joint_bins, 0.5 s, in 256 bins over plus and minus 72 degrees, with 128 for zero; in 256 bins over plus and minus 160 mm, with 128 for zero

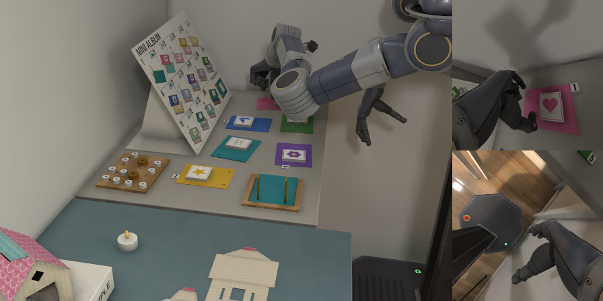R joints 2 -45 -4 143 2 -101 0, 102 -170 761, -65 4 -76, 76 7 -64, 96, tips 15 -12 123, 21 106 124, 4 106 125, -13 107 122, -28 104 102. L joints -12 63 -70 70 44 -63 19, 455 -218 827, 3 3 -100, -53 85 0, 37, tips 15 -11 112, 15 -82 113, 6 -44 74, -10 -40 66, -21 -39 60. Torso joints 509. Base. Camera 273 1249 1401, 19 -87 -46, -98 -21 0

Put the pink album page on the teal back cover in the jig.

128 128 128 128 128 128 128 255 128 128 128 128 128 128 128 128 128 128 128 128 128 128 128 130 129 127 127 141 133 99 99 128 128 128 128 128 128 128 128 128 128 128 128 128 128 128 128 128 128 128
